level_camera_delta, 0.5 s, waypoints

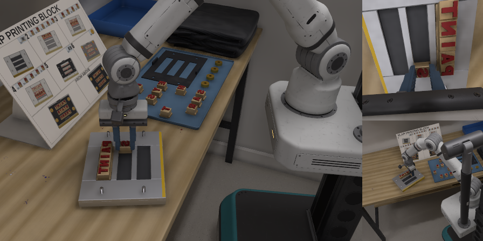R -111 615 735, 0 100 0, -100 0 -8, 25. Camera 655, 3 59 81, 100 -5 0

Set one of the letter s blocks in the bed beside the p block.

R501500501500500500510
